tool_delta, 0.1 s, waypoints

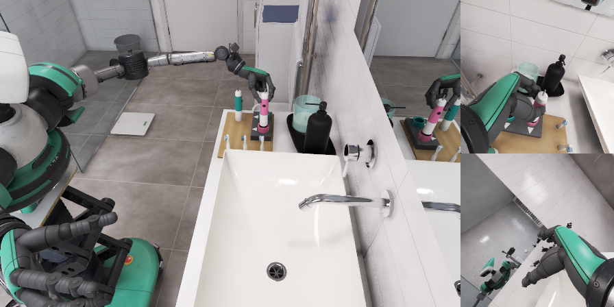R -169 338 196, 99 -1 17, 16 -22 -96, 96, tips 15 -12 123, 21 106 124, 4 106 125, -13 107 122, -28 104 102. L 101 629 959, 22 67 -70, -95 0 -30, 20, tips 15 -27 124, 24 -61 126, 6 -62 125, -10 -43 56, -22 -42 51. Base. Camera 791, -2 68 73, 100 4 0

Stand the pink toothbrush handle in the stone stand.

R500500500 L500500501497499503485t503476492i498514495m500511495r500500500l500500500 B500500500
